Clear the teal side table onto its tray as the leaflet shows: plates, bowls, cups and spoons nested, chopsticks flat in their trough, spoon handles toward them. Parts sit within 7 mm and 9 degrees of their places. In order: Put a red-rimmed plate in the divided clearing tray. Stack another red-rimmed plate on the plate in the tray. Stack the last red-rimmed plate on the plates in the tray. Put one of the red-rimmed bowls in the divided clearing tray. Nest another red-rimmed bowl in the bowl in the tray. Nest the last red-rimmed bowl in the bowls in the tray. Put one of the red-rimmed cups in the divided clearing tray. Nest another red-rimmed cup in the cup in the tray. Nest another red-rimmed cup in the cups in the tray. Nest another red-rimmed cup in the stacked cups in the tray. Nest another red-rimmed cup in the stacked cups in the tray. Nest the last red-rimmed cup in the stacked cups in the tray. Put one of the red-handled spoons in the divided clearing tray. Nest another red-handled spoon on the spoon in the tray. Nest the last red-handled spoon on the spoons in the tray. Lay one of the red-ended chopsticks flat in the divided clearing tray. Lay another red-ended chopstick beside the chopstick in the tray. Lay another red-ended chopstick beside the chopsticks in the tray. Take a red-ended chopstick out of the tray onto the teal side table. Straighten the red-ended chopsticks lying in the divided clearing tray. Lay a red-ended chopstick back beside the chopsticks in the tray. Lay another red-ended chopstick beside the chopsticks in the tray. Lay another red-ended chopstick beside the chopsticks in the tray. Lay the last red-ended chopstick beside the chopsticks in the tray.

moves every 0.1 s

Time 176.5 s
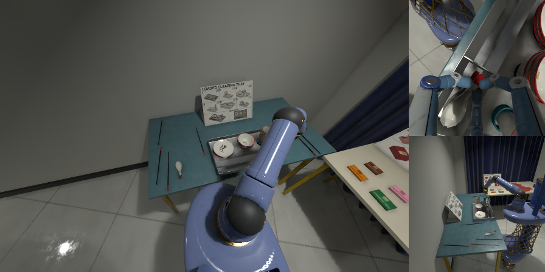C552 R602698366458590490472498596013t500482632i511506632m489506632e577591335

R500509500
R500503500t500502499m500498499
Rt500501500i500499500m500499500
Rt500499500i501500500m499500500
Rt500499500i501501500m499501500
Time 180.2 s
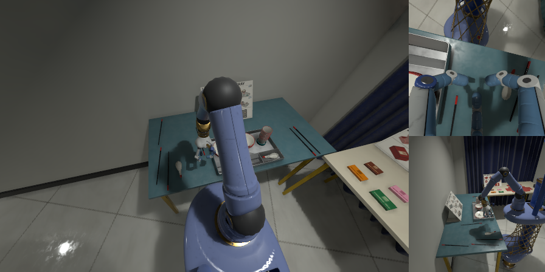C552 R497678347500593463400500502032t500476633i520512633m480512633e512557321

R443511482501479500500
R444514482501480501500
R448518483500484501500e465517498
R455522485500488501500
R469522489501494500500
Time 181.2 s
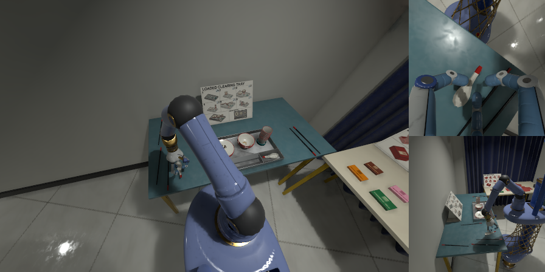C552 R465692336512593466405500468032t500476633i520512633m480512633e491569320

hold
R500509495
R499520490
R499526492500499500500
R500526496
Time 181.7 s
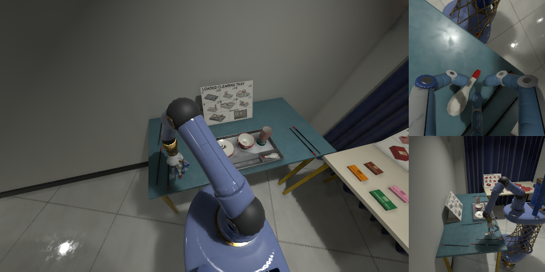C552 R465699333512593466405500468032t500476633i520512633m480512633e489573322

R500522499
R500516500
R500508500
hold
hold
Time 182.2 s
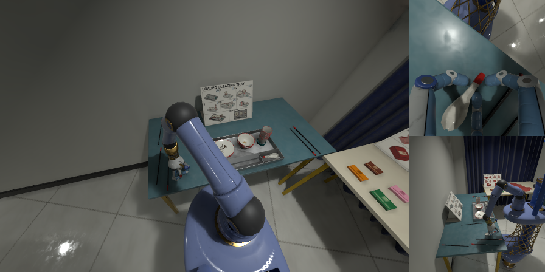C552 R465706333512593466405500467032t500476633i520512633m480512633e487578325

Rt500503500i498498500m503499500
Rt500506500i496497500m504497500
Ri496497500m504497500
Rt500504500i495498500m504497500
Rt500503500i495498500m505498500
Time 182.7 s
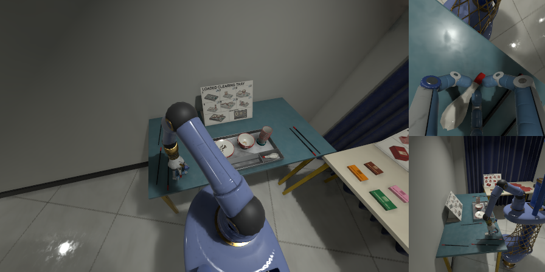C552 R465706333512593466405500467020t500482633i516509633m484509633e487578325

Rt500503500i495498500m505498500
Rt500499500i495497500m501500500
Ri495497500
Rt500501499i499499499m502498499
Rt500505498i498498497m505496497
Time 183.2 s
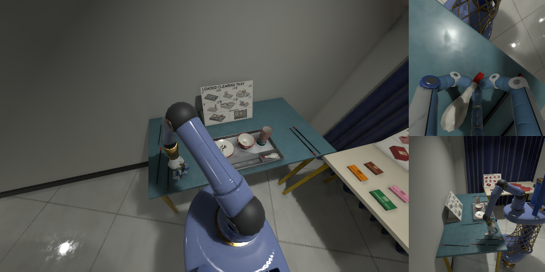C552 R465706333512593466405500467015t500482633i510507633m487508633e487578325

R500499500
R500495500i498498498
R500490500m502498499
R500487500
R500487500
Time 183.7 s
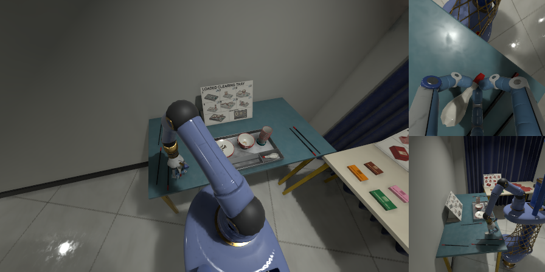C552 R465702333512593466405500467012t500483633i510507631m490507632e488575323

R500492500
hold
hold
hold
R504490502
R511480504500501500500
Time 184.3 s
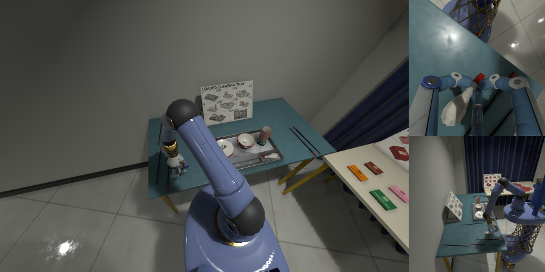C552 R465699333512593466406500467012t500483633i510507631m490507632e489573322

R525474509500506500500i500498500
R538473514500511500500
R549475517500516500500
R554480518500520500500e535481500
R556484518500522500500e533485501
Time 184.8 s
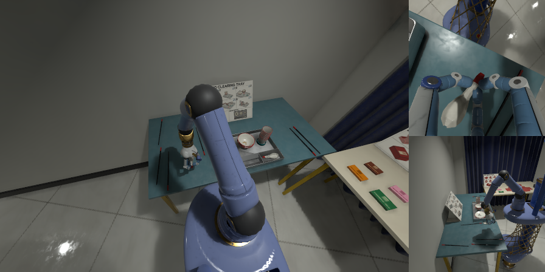C552 R485686340503594465401500489012t500483633i510506632m490507632e505561321

R557487518500522500500e533489502
R558489518500521500500t500504497e533492503
R559490517500521500500e532494504
R559492516500522500500
R559494515500522499500
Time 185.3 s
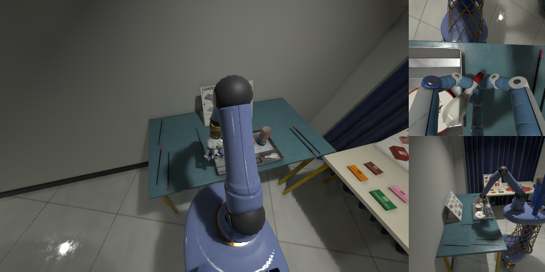C552 R516681350488594467404498530011t500484632i510506632m490507632e523557323

R559495515500521499500t500503499i497498498m502497498
R560496514500521499500
R560497512500522500500
R560498511501522500500i499499499m501498499
R560499511501521499500
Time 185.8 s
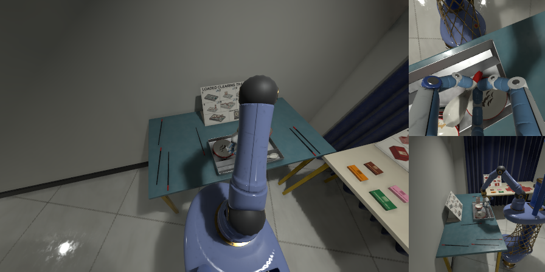C552 R544679357477594473421499562009t500484633i508505631m492506631e539559326

R561500510500521499500e527512508
R560501509500522499500i501499500m500498500e527515508
R559504508501522499500e530516507
R559506507501522499500e533519506
R560509506501521499500e534522506
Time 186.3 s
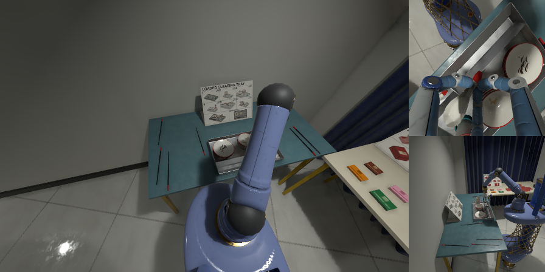C552 R576680363469594484452499588009t500484633i509505631m492507631e556567330

R556513506501517499500e533525506
R550516505501512499500t500504497m499497500e531527506
R535518503
R520517501
R508510501
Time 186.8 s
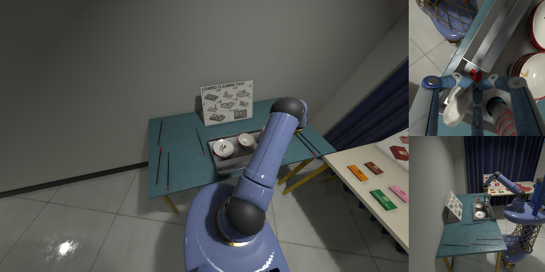C552 R601687365467594492472499596009t500484633i509505631m492507631e570580333

hold
hold
hold
R500500500
R500501500500501500500i501499501
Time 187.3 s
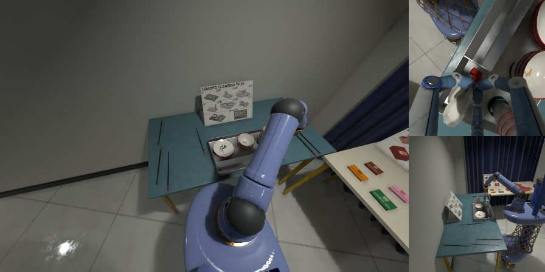C552 R602689366467594492472498596009t500484633i509505631m492507631e570580333

R500507500498504500500
R500514500497507501500
R500519501498506501500
R500521500
R500518499
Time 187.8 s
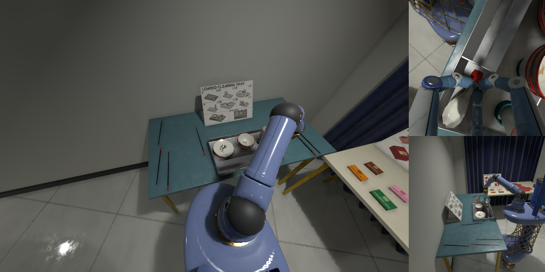C552 R602697366466594492480501598009t500484633i509506632m491507631e572586335

R500513500
R500507500
Rt500503498m499498500
Rt500501499i500499500m500499500
Rt500499500i500501500m499500500
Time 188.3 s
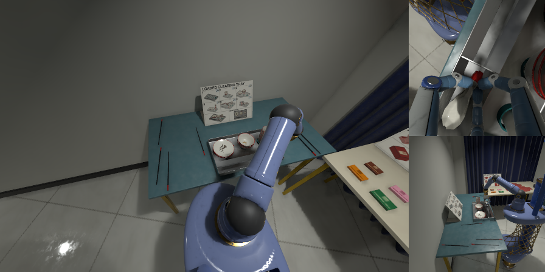C552 R602700366466594492480501598010t500484633i510505632m491507631e573588336

Rt500498500i501501500m499501500
Rt500498500i502501500m498501500
Rt500497500i504502500m496502500
Rt500497500i507504500m493503501
Rt500498500
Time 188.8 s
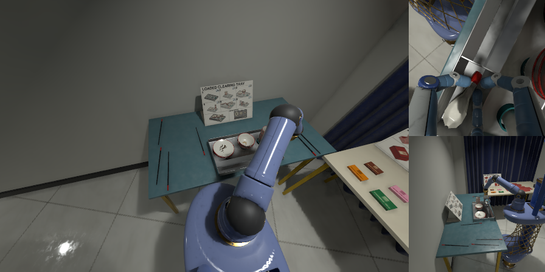C552 R602700366466594492480501598018t500480633i513508632m488509632e573588336

hold
hold
Rt500501500m499500500
Rm499500500
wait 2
R500491500
R499482501
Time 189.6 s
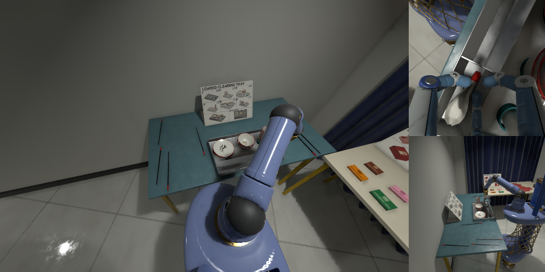C552 R602699366466594492480501598024t500480633i517510632m483510633e573587335

R493475502500499500500
R484474503500497500500t500499500i501500501m499500500
R468474507500489498500
R453477511501479496500e458472502
R444482513502473495500
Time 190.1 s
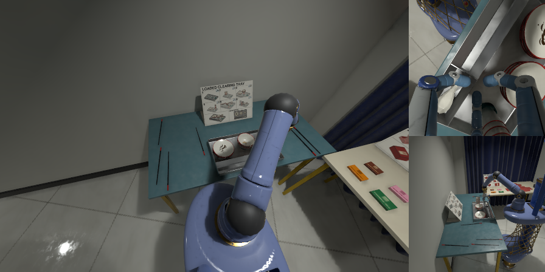C552 R589686369471595488464501593025t500479633i518510633m482510633e561575334

R440486513502471495500
R440490513503471495500
R440493513504471495500
R439496513504471496500
R439498513504471497500
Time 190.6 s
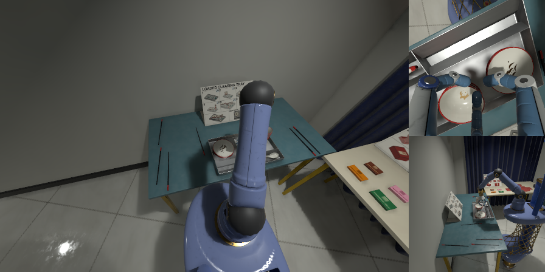C552 R558682375488598484422501562025t500479633i518510633m482510633e539565332

R439500513505471497500
R439502513506471498500
R440504513506471499500e468499496
R441506513506472499500
R441509512506472499500
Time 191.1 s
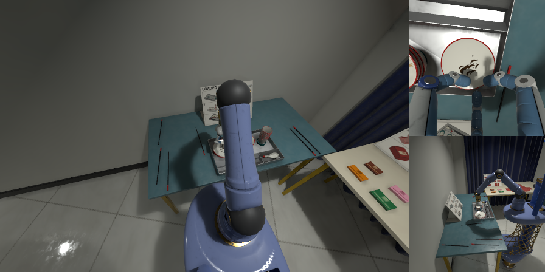C552 R526683382499600491401501514025t500479633i518510633m482510633e522564330

R442513511506472500500
R446518511506475501500
R452521510505480502500
R467521507503488501500
R482519504
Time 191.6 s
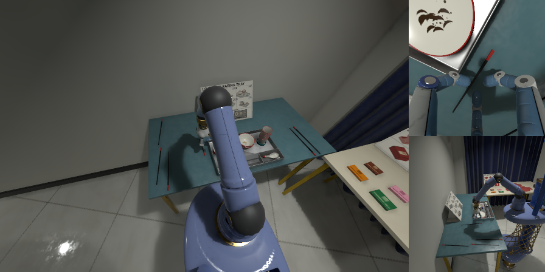C552 R500692387501600499403501474025t500479633i518510633m482510633e511571333

R493511502
hold
hold
R501500499
R500501501
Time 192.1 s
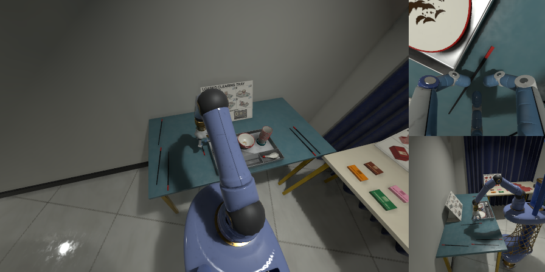C552 R498695387500600500403500474025t500479633i518510633m482510633e510573334

R496503511
R491507522
R488516529
R489525528
R493528519
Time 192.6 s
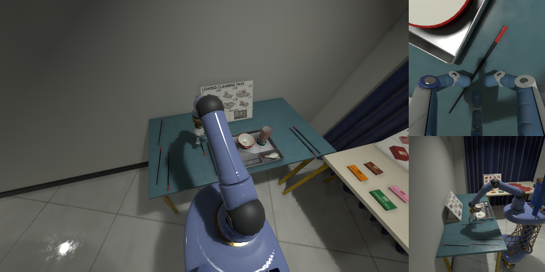C552 R494702398501600499403500474025t500479633i518510633m482510633e508584340

R496526509
R499521502
R500516500
R500508500
hold
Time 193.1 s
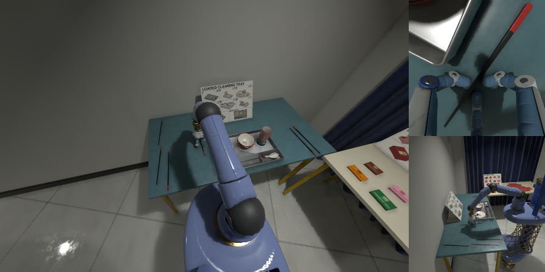C552 R493711401500600500403500474025t500480633i518510632m482510632e507592344

Rt500499500
Ri501501501m499501501
hold
Ri501502501
hold
R500498500
R500495500t500502500i499500501m501499501e498497498
Rt500505500i496498500m504498500e497497497
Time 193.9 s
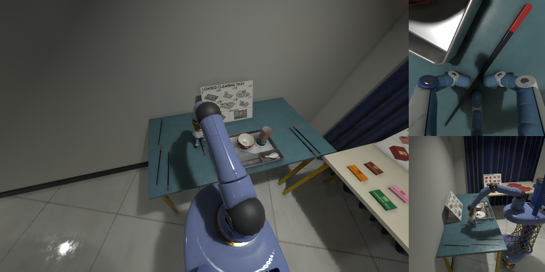C552 R493710400500600500403500474026t500479632i518511633m482511633e507592343

R500498499i496497500m504497500
Rt500504500i496497500m505497500
Rt500504500i496497500m504497500
Ri495497500m505497500
Rt500504500i495497500m505497500
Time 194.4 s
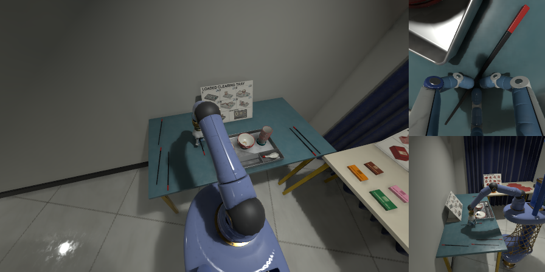C552 R493710400500600500403500474011t500486632i512507633m489506633e506591343

Rt500504500i495497500m505498500
Rt500502500i495497499m505497499
Rt500499500i495497499m500500499
R500500500t500502499i498498498m502498498
hold
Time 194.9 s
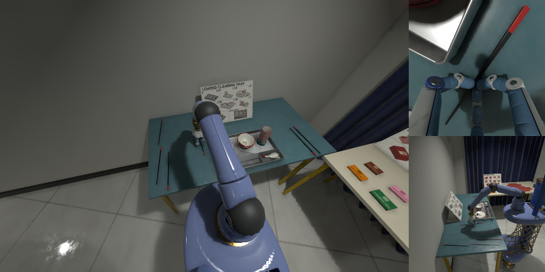C552 R493710400500600500403500474005t500487633i507505633m492505633e506591343

hold
R500498500
R500496500
R500494500
R500494500
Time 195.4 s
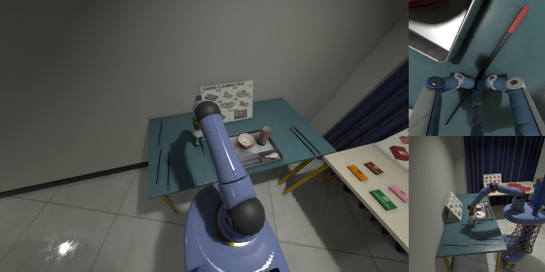C552 R493708400500600500403500474004t500487634i507505633m493505633e506590343

hold
hold
hold
R501489499
R504477497500502500500
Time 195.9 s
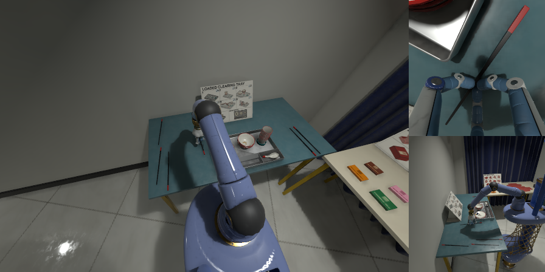C552 R493706400500600500403500474004t500487634i507505633m493505633e507588342

R512465491500512500500
R520459484499523500500
R529458477499529501500
R536463471499532501500
R542470467498533500500
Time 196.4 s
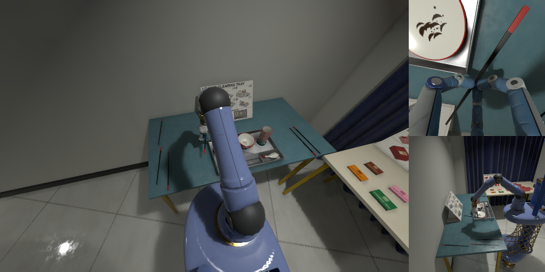C552 R505687391499600500401499513004t500487634i507505633m493505633e512569332

R544476465498533500500
R546482463498534501500e514473477
R547486462498534501500
R548492462498533501500
R548498461498533501500
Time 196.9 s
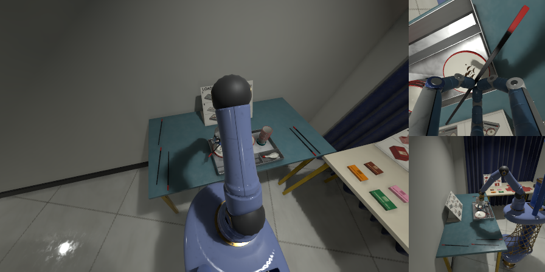C552 R529678372496600499426498567004t500487634i507505633m493505633e521555320

R548505462499533501500
R546513463499533501500
R540523467499530501500
R533529473499524500500
R521528482499514500500
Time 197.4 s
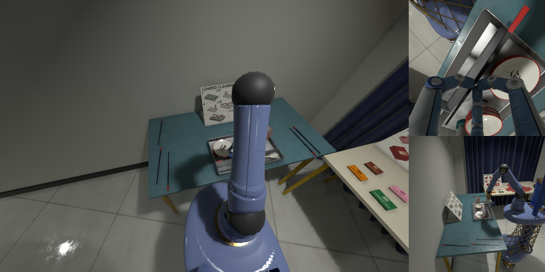C552 R551687354494600500473498596004t500487634i507505633m493505633e533554320

R510523490
R503513497
R501504500
hold
hold
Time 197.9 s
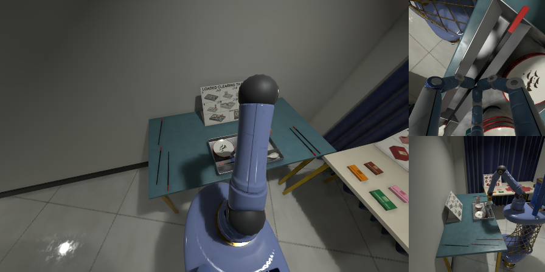C552 R554693352493600500477498597004t500487634i507505633m493505633e537557324

R500507503
R501515505
R501519505e505514515
R501519502
R500516500
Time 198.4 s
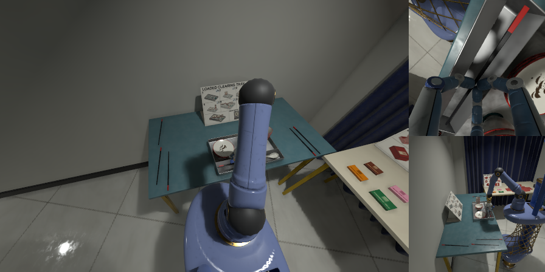C552 R554702354493600500477499597004t500487634i507505633m493505633e539563330

R500512500
R500506500
R500502500
hold
hold
Rt500502498i500499499m501499499
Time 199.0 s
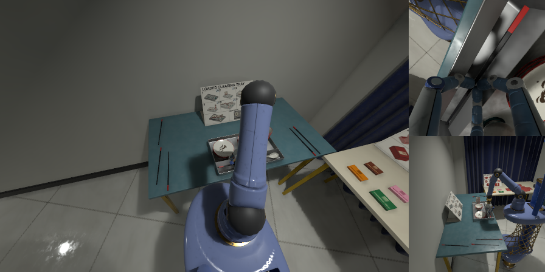C552 R554704354493600500477498597004t500487634i507505633m493505633e541565332

Rt500500499i502500500m498500500
Rt500499499i504501500m496502500
Ri505502500m495502500
Rt500499500
hold
